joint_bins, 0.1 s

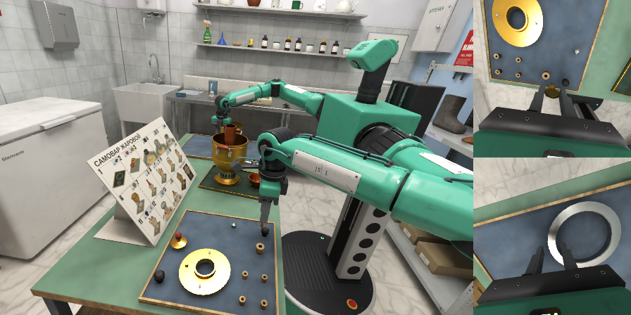R joints 103 58 -113 90 -83 77 -48, 619 -413 50, 0 0 -100, -98 21 0, 34. L joints 122 75 -117 124 99 -89 39, 450 374 139, 0 0 -100, -14 -99 0, 30. Torso joints 535. Base. Camera 557 852 541, -3 -90 -44, -100 0 8

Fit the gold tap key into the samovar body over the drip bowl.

128 128 128 128 128 128 128 80 128 119 132 131 132 130 138 46 129 128 128 128
